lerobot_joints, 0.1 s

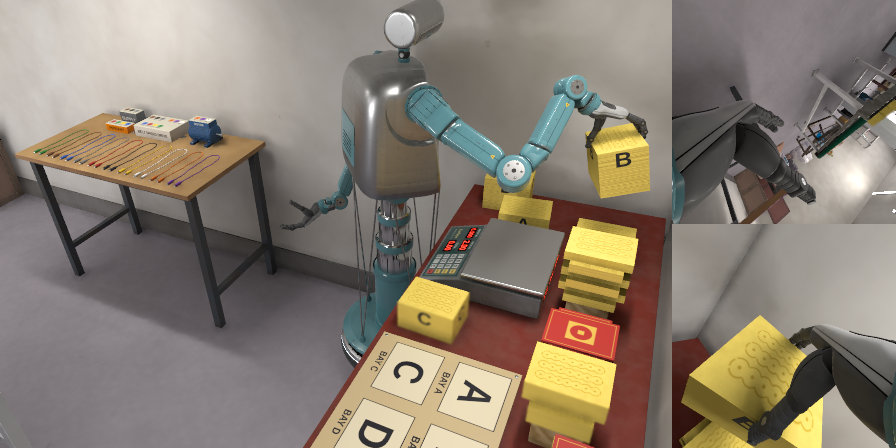R joints 48 48 -10 109 30 -96 34, 541 -423 1206, 24 -9 -97, 90 -35 26, 96, tips 15 -25 116, 22 117 118, 5 116 119. L joints -10 12 -123 27 112 -49 14, -379 236 740, -92 2 39, 39 1 92, 96, tips 15 12 123, 21 -106 124, 4 -106 125. Torso joints 400. Base. Camera -515 -1718 1933, 14 83 -54, 98 -21 -7
{"right_j1.pos": 48.4, "right_j2.pos": 48.1, "right_j3.pos": -10.4, "right_j4.pos": 109.0, "right_j5.pos": 29.8, "right_j6.pos": -96.2, "right_j7.pos": 33.6, "right_grip.pos": 100, "right_thumb_x.pos": 15.3, "right_thumb_y.pos": -25.2, "right_thumb_z.pos": 116.3, "right_index_x.pos": 21.9, "right_index_y.pos": 116.6, "right_index_z.pos": 117.6, "right_middle_x.pos": 4.6, "right_middle_y.pos": 116.4, "right_middle_z.pos": 119.3, "left_j1.pos": -9.8, "left_j2.pos": 11.9, "left_j3.pos": -122.7, "left_j4.pos": 27.2, "left_j5.pos": 112.2, "left_j6.pos": -49.0, "left_j7.pos": 13.8, "left_grip.pos": 100, "left_thumb_x.pos": 15.2, "left_thumb_y.pos": 12.0, "left_thumb_z.pos": 123.1, "left_index_x.pos": 21.2, "left_index_y.pos": -105.7, "left_index_z.pos": 124.2, "left_middle_x.pos": 4.1, "left_middle_y.pos": -106.2, "left_middle_z.pos": 125.3, "t1.pos": 400.3, "forward.pos": 0.0, "left.pos": 0.0, "turn_left.pos": 0.0}

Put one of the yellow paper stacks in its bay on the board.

{"right_j1.pos": 47.8, "right_j2.pos": 48.7, "right_j3.pos": -9.5, "right_j4.pos": 109.6, "right_j5.pos": 30.3, "right_j6.pos": -96.1, "right_j7.pos": 33.7, "right_grip.pos": 100, "right_thumb_x.pos": 15.3, "right_thumb_y.pos": -1.5, "right_thumb_z.pos": 124.2, "right_index_x.pos": 21.0, "right_index_y.pos": 98.7, "right_index_z.pos": 123.5, "right_middle_x.pos": 5.0, "right_middle_y.pos": 107.4, "right_middle_z.pos": 121.2, "left_j1.pos": -10.2, "left_j2.pos": 11.4, "left_j3.pos": -122.6, "left_j4.pos": 26.4, "left_j5.pos": 112.3, "left_j6.pos": -48.9, "left_j7.pos": 13.8, "left_grip.pos": 100, "left_thumb_x.pos": 15.2, "left_thumb_y.pos": 12.0, "left_thumb_z.pos": 123.1, "left_index_x.pos": 21.2, "left_index_y.pos": -105.7, "left_index_z.pos": 124.2, "left_middle_x.pos": 4.1, "left_middle_y.pos": -106.2, "left_middle_z.pos": 125.3, "t1.pos": 400.5, "forward.pos": -8.6, "left.pos": -11.9, "turn_left.pos": -1.9}
